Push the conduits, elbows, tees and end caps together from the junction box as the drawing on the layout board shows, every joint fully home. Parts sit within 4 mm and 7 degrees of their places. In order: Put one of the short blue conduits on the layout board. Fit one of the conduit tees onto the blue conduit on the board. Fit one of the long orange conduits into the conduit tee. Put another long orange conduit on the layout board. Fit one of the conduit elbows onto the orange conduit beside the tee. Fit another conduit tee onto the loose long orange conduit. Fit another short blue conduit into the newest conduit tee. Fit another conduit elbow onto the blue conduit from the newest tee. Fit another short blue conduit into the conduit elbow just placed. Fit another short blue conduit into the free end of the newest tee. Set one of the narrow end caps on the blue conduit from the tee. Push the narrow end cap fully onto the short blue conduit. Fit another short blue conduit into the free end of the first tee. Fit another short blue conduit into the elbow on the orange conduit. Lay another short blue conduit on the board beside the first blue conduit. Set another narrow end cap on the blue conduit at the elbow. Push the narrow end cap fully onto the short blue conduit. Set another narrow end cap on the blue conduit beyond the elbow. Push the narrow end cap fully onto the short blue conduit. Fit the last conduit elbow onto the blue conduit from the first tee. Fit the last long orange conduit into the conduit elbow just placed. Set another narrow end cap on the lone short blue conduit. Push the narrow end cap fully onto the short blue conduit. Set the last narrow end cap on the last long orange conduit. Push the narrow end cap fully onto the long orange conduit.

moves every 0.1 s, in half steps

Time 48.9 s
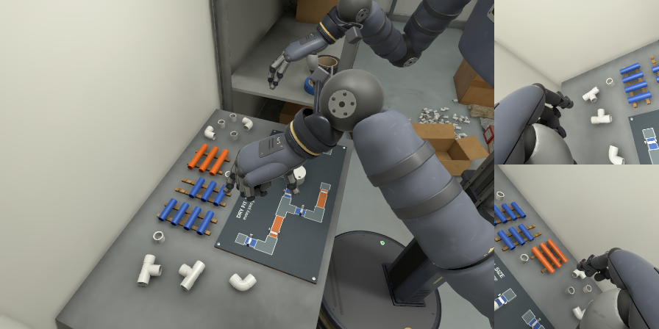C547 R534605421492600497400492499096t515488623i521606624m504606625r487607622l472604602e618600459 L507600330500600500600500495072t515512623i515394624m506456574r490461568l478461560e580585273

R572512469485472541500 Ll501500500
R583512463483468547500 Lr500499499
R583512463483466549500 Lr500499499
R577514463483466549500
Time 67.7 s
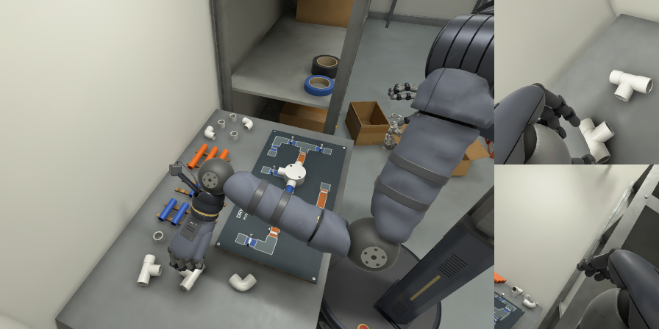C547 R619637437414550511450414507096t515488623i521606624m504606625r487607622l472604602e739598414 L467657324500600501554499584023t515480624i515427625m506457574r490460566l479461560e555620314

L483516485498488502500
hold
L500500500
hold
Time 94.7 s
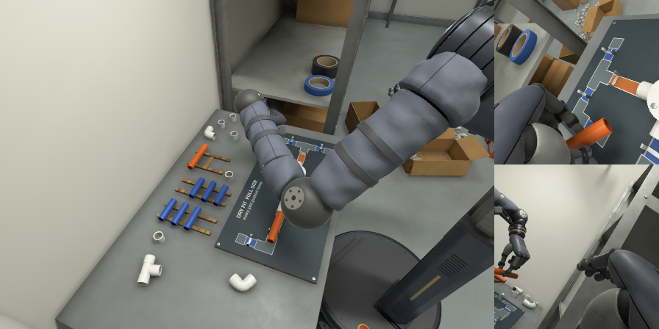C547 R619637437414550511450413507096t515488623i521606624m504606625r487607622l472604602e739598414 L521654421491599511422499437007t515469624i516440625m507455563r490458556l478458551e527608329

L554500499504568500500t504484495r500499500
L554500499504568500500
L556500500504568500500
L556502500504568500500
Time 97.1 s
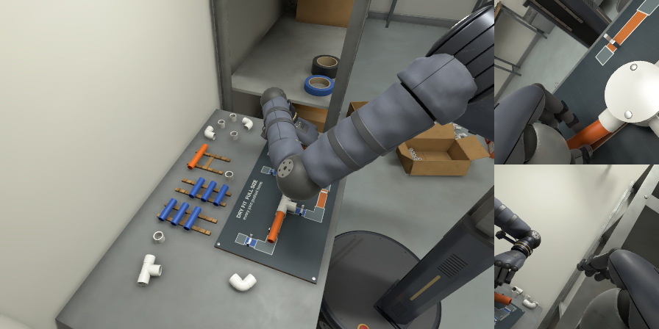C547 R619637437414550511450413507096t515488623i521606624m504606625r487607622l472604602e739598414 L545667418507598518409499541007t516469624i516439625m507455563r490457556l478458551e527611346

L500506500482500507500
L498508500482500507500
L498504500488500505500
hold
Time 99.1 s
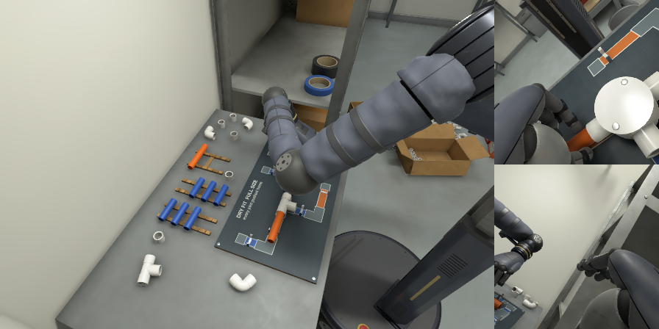C547 R619637437414550511450413507096t515488623i521606624m504606625r487607622l472604602e739598414 L544668414501600504409500541012t515472624i516436625m507455563r490457556l478458551e527611349

hold
Lt500501500i500498500m500501505r500501502l500501501
Li499498500m500501506r500502506l501502505
Lt499501500m499500506r500501504l500501504
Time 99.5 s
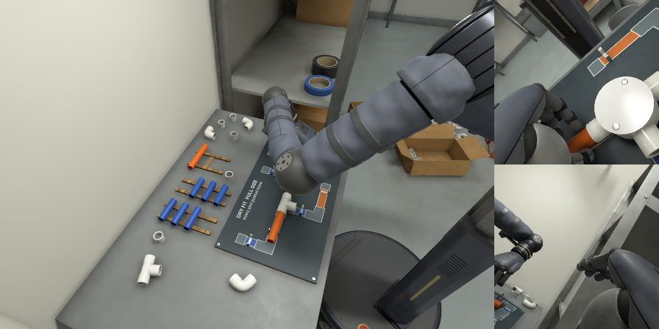C547 R619637437414550511450413507096t515488623i521606624m504606625r487607622l472604602e739598414 L544668414501600504409500541014t516474624i515433625m507456568r490459560l478460554e527611349

Lm499499504l500501502
Lm500500502r500500502l500500502
Lm500500502
L500498500i500499500m500500502r500500502
L500486500m500500502r500500502l501500502
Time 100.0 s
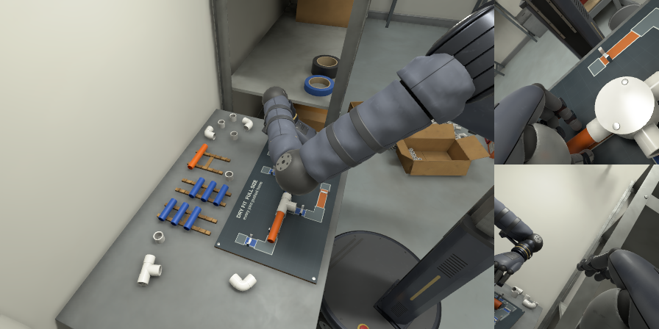C547 R619637437414550511450413507096t515488623i521606624m504606625r487607622l472604602e739598414 L544668414501600504409500541015t515474624i515432625m506456572r490459563l478460557e527611349

L496472500500498500500t500504500i500496500m500500502r500500502
L482450507502490498500t500506500i500495500r500500502e478480495
L461436518502476498500m500500501l500500501e466466494
L432446532504460498500m500501501r500501501e470468496
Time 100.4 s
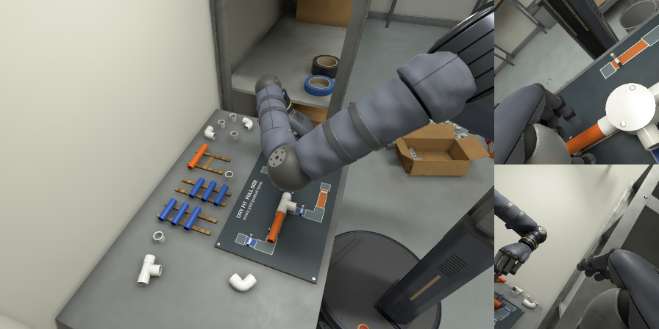C547 R619637437414550511450413507096t515488623i521606624m504606625r487607622l472604602e739598414 L538657417501600506404500529023t515479624i515427626m506456574r490459565l478460559e522606348

L409468542506446498500
L397486546506438498500
L395494547506436500500
L395498547508436503500
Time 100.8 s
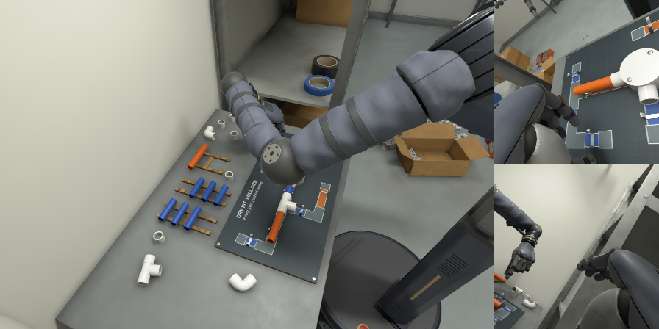C547 R619637437414550511450413507096t515488623i521606624m504606625r487607622l472604602e739598414 L516654427499600510401500484023t515480624i515426626m506457574r490460566l478460559e519603349

L397500548508436503500
L397500548508436504500
L395502549506436504500
L395502549506436504500
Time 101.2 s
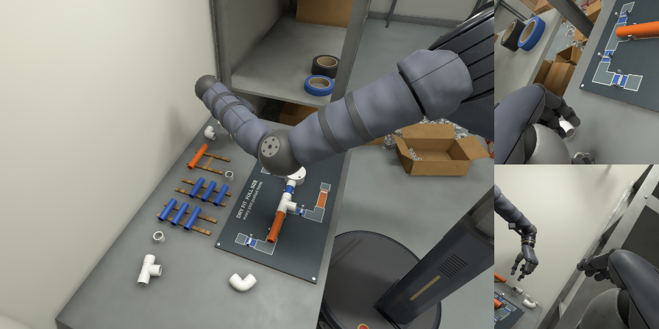C547 R619637437414550511450413507096t515488623i521606624m504606625r487607622l472604602e739598414 L493654437492599512420500441023t515480624i515426626m506457574r490460566l478460559e518601354

L397504550506438506500
L399510548505438508500
L405516546503442508500
L430524536502456506500
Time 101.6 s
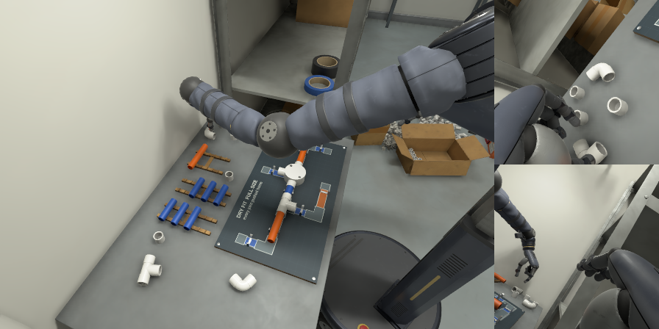C547 R619637437414550511450413507096t515488623i521606624m504606625r487607622l472604602e739598414 L472656446483598509452500412023t515480624i515426626m506457574r490460566l478460559e518598364

L456526523502472504500
L481520511
hold
L500500500500500502500
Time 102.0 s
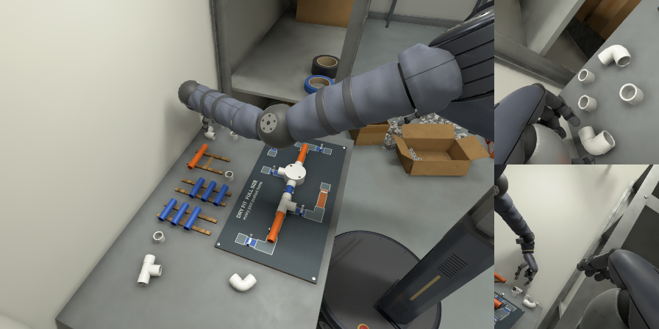C547 R619637437414550511450413507096t515488623i521606624m504606625r487607622l472604602e739598414 L468659448482598508459500409023t515480624i515426626m506457574r490460566l478460559e518597369

hold
L502504500
L502522498500500502500
L504542498500498502500
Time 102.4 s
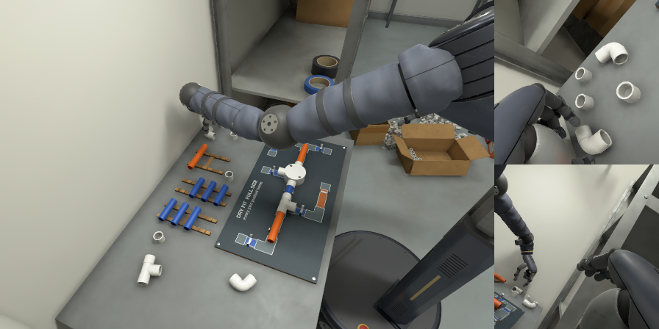C547 R619637437414550511450413507096t515488623i521606624m504606625r487607622l472604602e739598414 L468662448481598508460500408023t515480624i515426626m506457574r490460566l478460559e519598369

L504546498
L502540500
L500528500
L500518500
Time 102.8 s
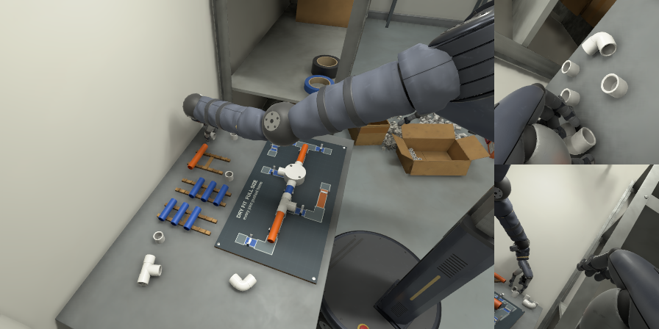C547 R619637437414550511450413507096t515488623i521606624m504606625r487607622l472604602e739598414 L469670448481598508460500408023t515480624i515426626m506457574r490460566l478460559e521599373

hold
hold
hold
Lt500495500i500505500
hold
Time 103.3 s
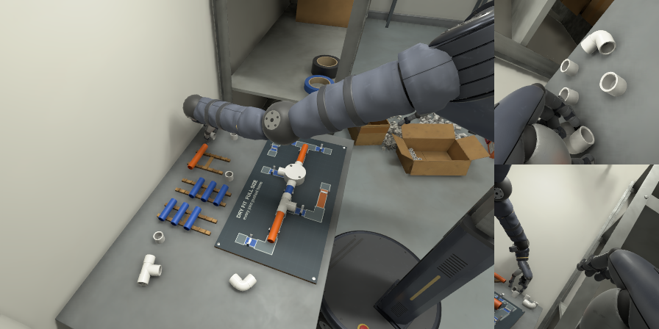C547 R619637437414550511450413507096t515488623i521606624m504606625r487607622l472604602e739598414 L468671448480598508460500408022t515479624i515427626m506457574r490460566l478460559e521599374

Li500506500
Lt500496500i500506500
Li500506500
Lt500497500i500506500
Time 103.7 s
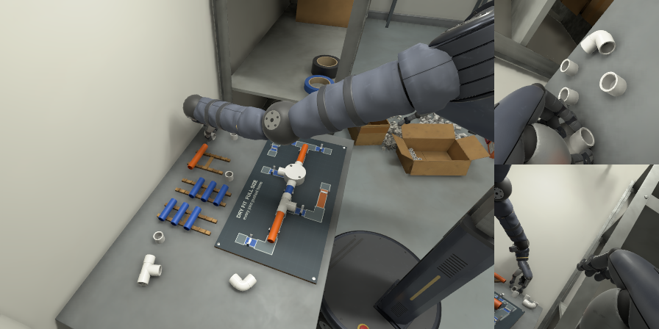C547 R619637437414550511450413507096t515488623i521606624m504606625r487607622l472604602e739598414 L468671448480598508460499408013t515474624i515435626m506457574r490460566l478460559e521599374

Lt500499500i500502499
Lt500495499i501507498m500500499
Lt501488497i502512496m500500497r500500497l501500498
Lt502483495i503517495
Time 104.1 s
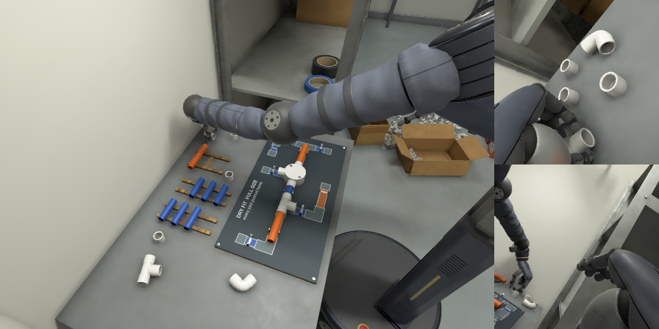C547 R619637437414550511450413507096t515488623i521606624m504606625r487607622l472604602e739598414 L468671448480598508460499408011t515473624i515437625m506457573r490460565l478460559e521599374

Lm500500497r500500497l501500497
Lt501483495m500500497r500500497
Lm500500497l501500498
Lm500500497r500500497l500500498
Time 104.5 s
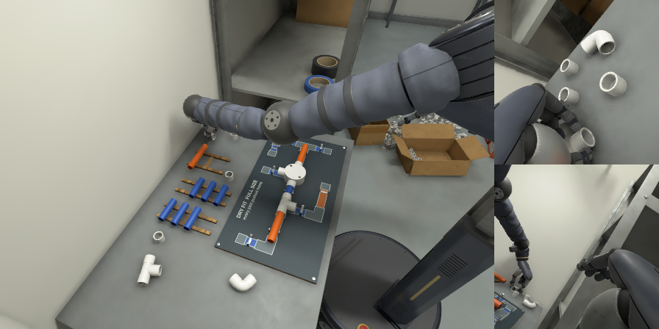C547 R619637437414550511450413507096t515488623i521606624m504606625r487607622l472604602e739598414 L468671448480598508460499408010t515472624i516437626m507457569r490460561l479460556e521599374

hold
L500492500m500500497r500499497l500500498
L500478500
L502452494500498500500t502484495i502517494m500500497r500499498l500499498
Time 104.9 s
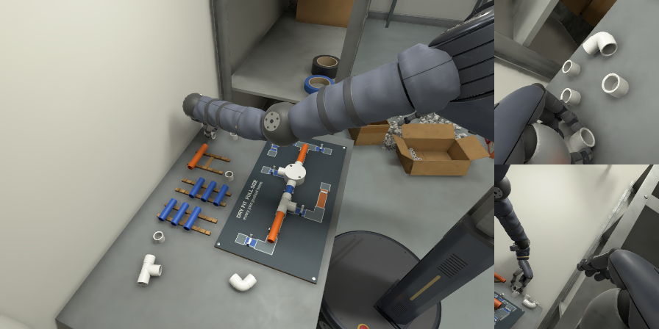C547 R619637437414550511450413507096t515488623i521606624m504606625r487607622l472604602e739598414 L468669448480598508460499408010t515472624i516437626m507456566r490459558l479460553e520599372

L507426484500494500500
L514420463500486500500
L524432439500474500500m500499499r500499499l500499499
L533448422502466500500
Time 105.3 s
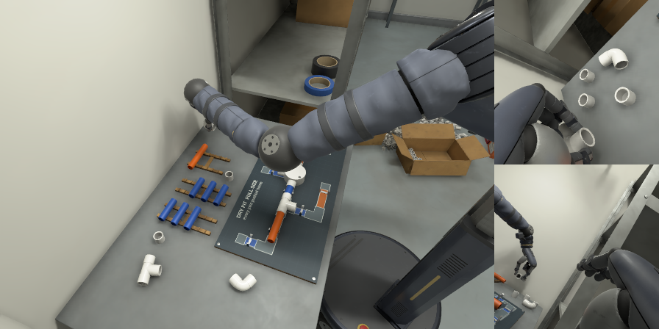C547 R619637437414550511450413507096t515488623i521606624m504606625r487607622l472604602e739598414 L471653440479598505471499404010t515472624i515437625m507456564r490459557l478459552e518602353

L542468404502460498500
L547486389500454498500t502484496m500499499r499499499
L552496383500450500500
L551498385500450500500e544482371
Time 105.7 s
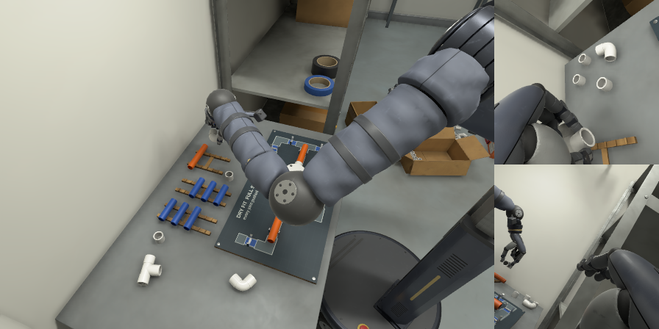C547 R619637437414550511450413507096t515488623i521606624m504606625r487607622l472604602e739598414 L480649417478598499504500400011t515472624i515438625m507455562r490458556l478458551e523600322

L551498385500450500500e555484385
L549500385500450500500e567486396
L549502385500448498500e582496407
L548502383500448498500e599508418
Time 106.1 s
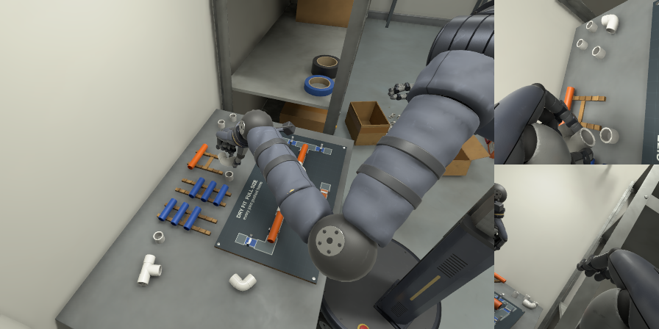C547 R619637437414550511450413507096t515488623i521606624m504606625r487607622l472604602e739598414 L491649393480598492539501408011t515472624i515438625m507455562r490458556l478458551e538598299

L548502381498448500500e617514429
L548502379498448500500
L548502379498448500500
L546506379498448500500
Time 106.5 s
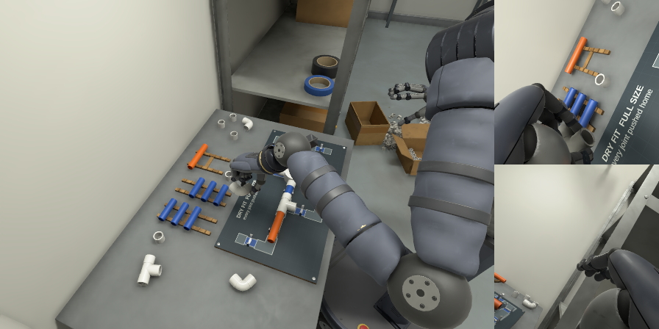C547 R619637437414550511450413507096t515488623i521606624m504606625r487607622l472604602e739598414 L502649367484598486570501429011t515472624i515438625m507455562r490458556l478458551e564599286

L546516381498448500500
L545532387498450500500
L538562404496460498500
L529584430498470498500
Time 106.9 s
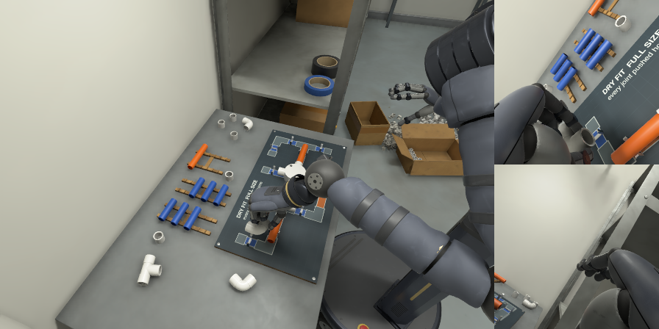C547 R619637437414550511450413507096t515488623i521606624m504606625r487607622l472604602e739598414 L511655343490598480590501456011t515472624i515438625m507455562r490458556l478458551e592599283

L514574463498484500500
L505550488498494500500
L500524498
hold
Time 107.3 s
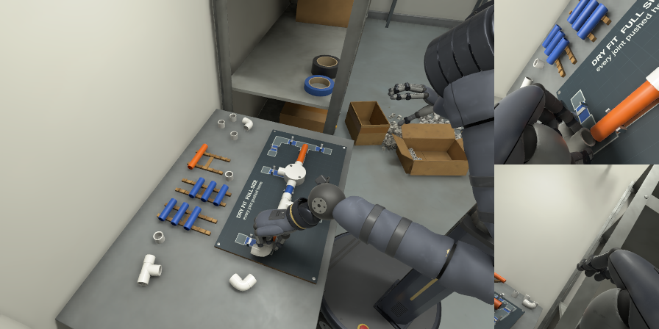C547 R619637437414550511450413507096t515488623i521606624m504606625r487607622l472604602e739598414 L513667338492597479593500463011t515472624i515438625m507455562r490458556l478458551e599603287

hold
hold
L502506504502498500500
L502512506
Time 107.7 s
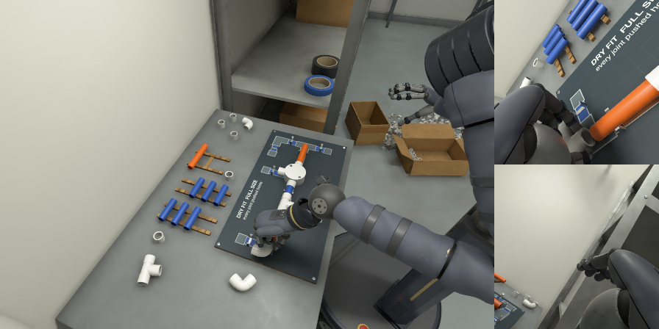C547 R619637437414550511450413507096t515488623i521606624m504606625r487607622l472604602e739598414 L513667339492597479593500464011t515472624i515438625m507455562r490458556l478458551e599603288

L501510508
L502504506
L503502508
L505500512e500506504
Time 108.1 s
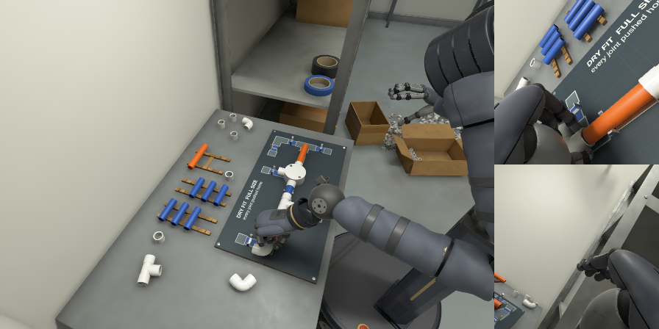C547 R619637437414550511450413507096t515488623i521606624m504606625r487607622l472604602e739598414 L514668340492597479593501464011t515472624i515438625m507455562r490458556l478458551e600605289

Le498504502
L502500504
hold
hold
L503500508
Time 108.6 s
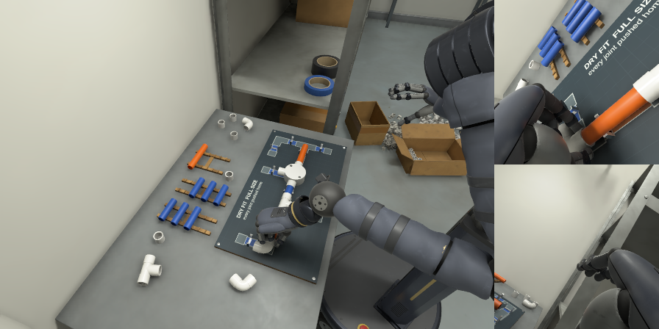C547 R619637437414550511450413507096t515488623i521606624m504606625r487607622l472604602e739598414 L514668342492598479593500464011t515472624i515438625m507455562r490458556l478458551e600605290

L507500514
L507500518
L507500518
L505500512
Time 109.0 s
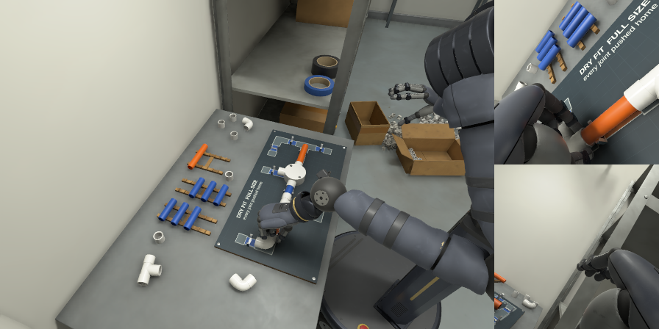C547 R619637437414550511450413507096t515488623i521606624m504606625r487607622l472604602e739598414 L516668345492597479593500464011t515472624i515437625m507455562r490458556l478458551e601607292

hold
hold
hold
Lt502488497i502512496
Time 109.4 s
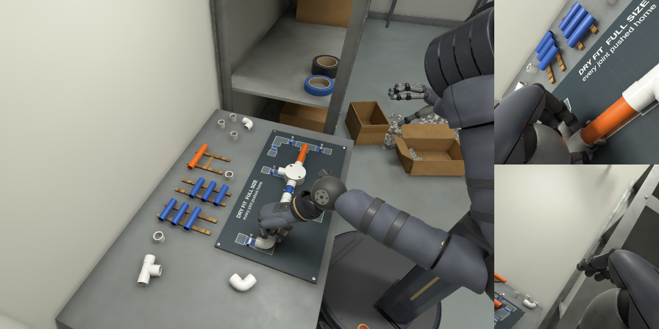C547 R619637436414550511450413507096t515488623i521606624m504606625r487607622l472604602e739598414 L516668345492597479593500464011t515472624i515437625m507455562r490458556l478458551e601608292

Lt501496499i501504499
Lt500501500i500499500
Lt500502500i500498500
Lt501503500i500497500
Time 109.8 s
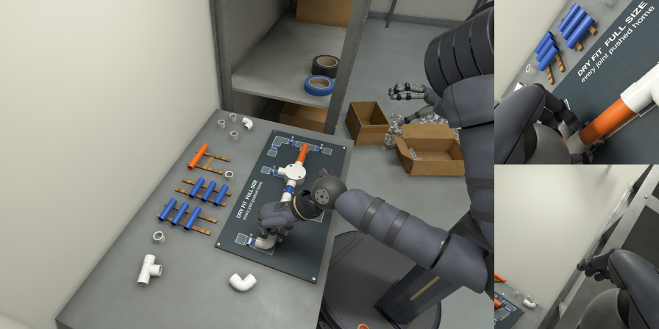C547 R619637437414550511450413507096t515488623i521606624m504606625r487607622l472604602e739598414 L516668346492598479593500464014t514474624i515435626m507455562r490458556l478458551e601608292

Lt501504500i500497500
Lt501506500i500493500m500501505r500500503l501502502
Lt500503500m500502507r500501504l501502505
Lm500501508r500502507l500501504
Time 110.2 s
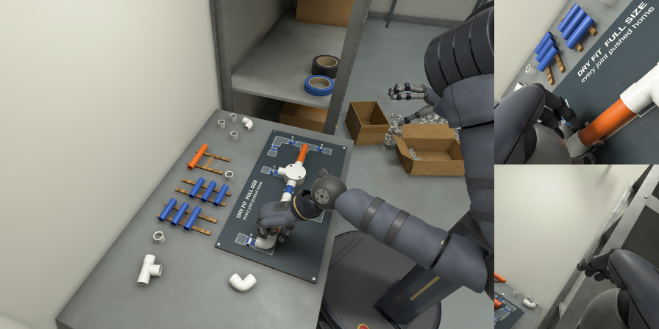C547 R619637437414550511450413507096t515488623i521606624m504606625r487607622l472604602e739598414 L516668346492598480593500464022t515479624i515428626m507456568r490458559l478460554e601608292

Lm499500506r500500504l500500503
Lm499500504r500500503
Lm500500502r500500502l501500502
Lm500500502r500500502
Lr500500502l500500502
hold
L500498500r500501501l500500501
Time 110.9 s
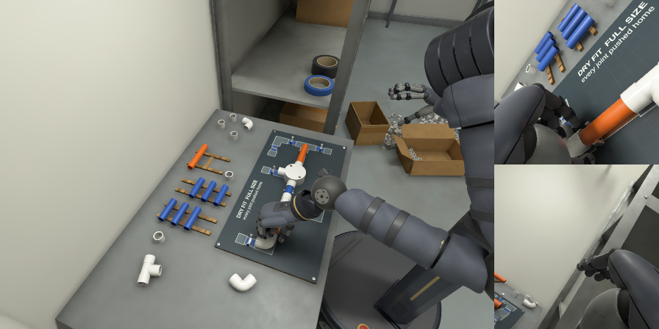C547 R619637437414550511450413507096t515488623i521606624m504606625r487607622l472604602e739598414 L516668346492598479593500464022t515479624i515427626m506457574r490459565l478460559e601608292

L500484500r500501501
L496466500500496500500t500501501i500499500
L474444492502480500500l501501501
L451432485504462498500t500501500e461528520
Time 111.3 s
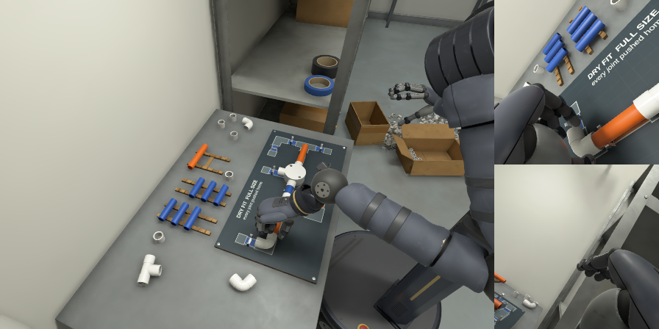C547 R619637437414550511450413507096t515488623i521606624m504606625r487607622l472604602e739598414 L514662345493598480595501470023t515480625i515426626m506457574r490460566l478461559e599608292

L427446479506446498500
L411472474508434499500
L406492472508428501500
L406498470508428501500
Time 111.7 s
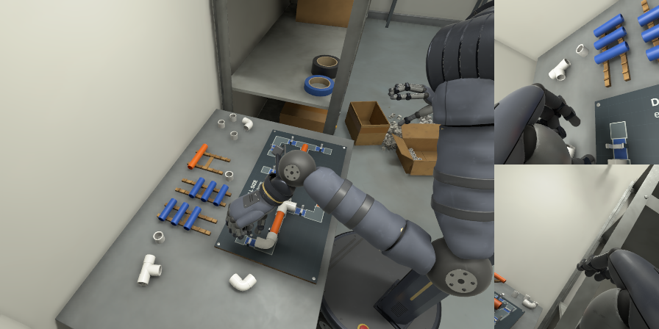C547 R619637437414550511450413507096t515488623i521606624m504606625r487607622l472604602e739598414 L497654340502599484599500515024t515480624i515426626m506457574r490460566l479461560e586620305

L406500470508428503500e409538580
L406500470506428504500e403524578
L408500470506428504500e401514578
L408500470506428506500e399502576
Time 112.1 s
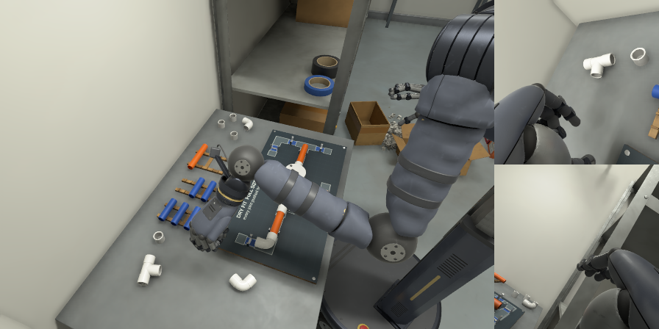C547 R619637437414550511450413507096t515488623i521606624m504606625r487607622l472604602e739598414 L477654334506600493577499563024t515480624i515426626m506457574r490460566l479461560e566626322

L408500470504428506500e397488574
L408500470503428508500e393474569
L408506472501428508500e392462565
L414514472501432508500e394450559
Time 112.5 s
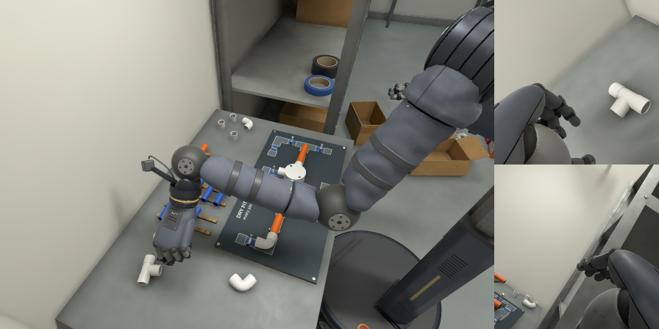C547 R619637437414550511450413507096t515488623i521606624m504606625r487607622l472604602e739598414 L458655328504600499534499594024t515480624i515426626m506457574r490460566l479461560e543621337

L431524478499448508500e417450545
L455528485500466506500e444460529
L480520493500482504500e471478512
L494506498e492494503
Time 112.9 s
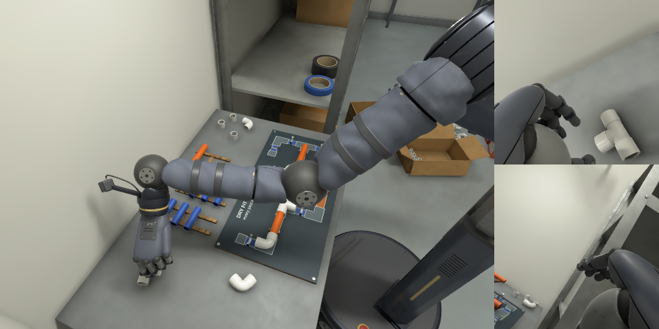C547 R619637437414550511450414507096t515488623i521606624m504606625r487607622l472604602e739598414 L447659324500600501506499600024t515480624i515426626m506457574r490460566l479461560e530613344

hold
hold
L490524501
L480544503
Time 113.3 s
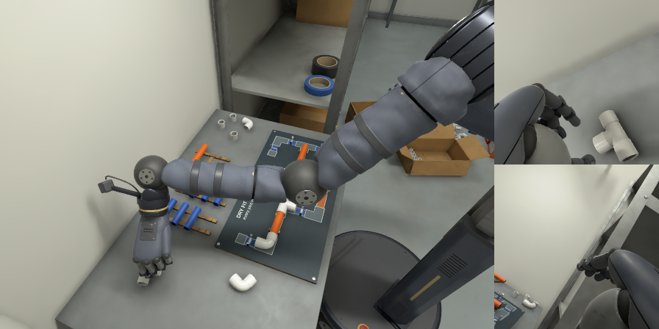C547 R619637437414550511450413507096t515488623i521606624m504606625r487607622l472604602e739598414 L446661324500600500506500600024t515480624i515426626m506457574r490460566l479461560e529612344

L484546503
L494538502
L500528500
L500516500
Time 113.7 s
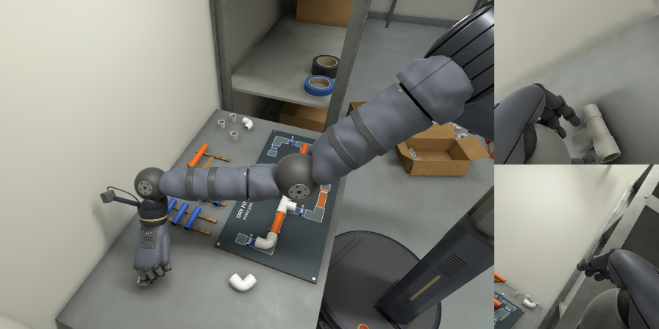C547 R619637437414550511450413507096t515488623i521606624m504606625r487607622l472604602e739598414 L444670325500600500506500600024t515480624i515426626m506457574r490460566l479461560e526610346

L500508500
hold
hold
Lt500496500i500505500
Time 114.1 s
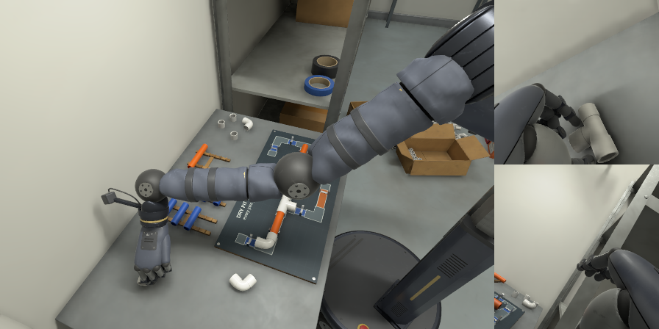C547 R619637437414550511450413507096t515488623i521606624m504606625r487607622l472604602e739598414 L444671325500600500506500600024t515480624i515426626m506457574r490460566l479461560e526610346

Lt500495500i500506500
Lt500495500i500506500
Lt500496500i500506500
Lt500496500i500506500
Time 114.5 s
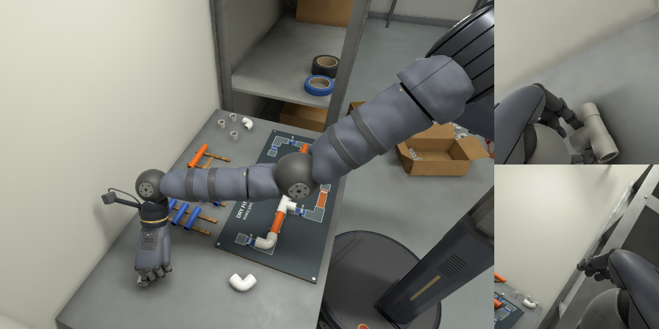C547 R619637437414550511450413507096t515488623i521606624m504606625r487607622l472604602e739598414 L444671325500600500506500600015t515475624i515433626m506457574r490460566l479461560e526610346

Lt500496500i500506500
Lt500499500
Lt501494499i501508498m500500499r500500499l500500499
Lt501488496i502513495m500500497r500500497l500500498
